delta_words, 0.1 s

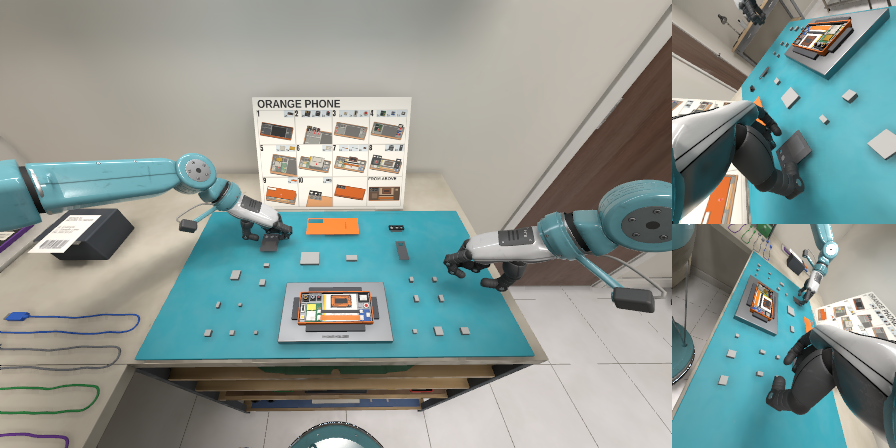R 244 372 218, 0 100 0, -91 0 42, 13, tips 18 27 106, 17 67 108, 6 43 74. L -166 442 373, 0 100 9, -100 0 -2, 29, tips 16 -16 107, 16 -78 108, 6 -44 74. Base. Head 0 46. Camera 468, 0 72 70, 100 0 0

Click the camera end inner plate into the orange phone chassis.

R right 0 open 1t500500500i500500500m500499500 L down 3 tipaway 0 open 1t500500501i500500500m500500500
